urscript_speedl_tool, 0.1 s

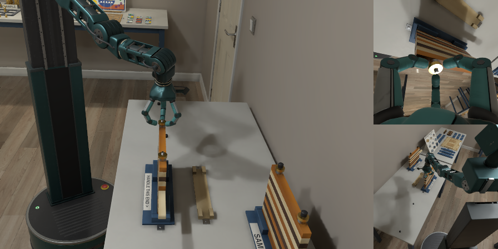R -50 639 1094, -1 97 -26, -2 -26 -97, 34, tips 0 -25 137, 22 13 137, -22 13 136. Base. Camera 864, 3 50 87, 100 -6 0

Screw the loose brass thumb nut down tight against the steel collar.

speedl(in_tool([0.008, 0.006, 0.000, 0.01, 0.55, -2.05]), a=5)
rq_move(197)
set_thumb([0.000, 0.000, 0.000])
set_index([0.000, 0.000, 0.000])
set_middle([0.000, 0.000, 0.000])
set_base([0.000, 0.000, 0.00])
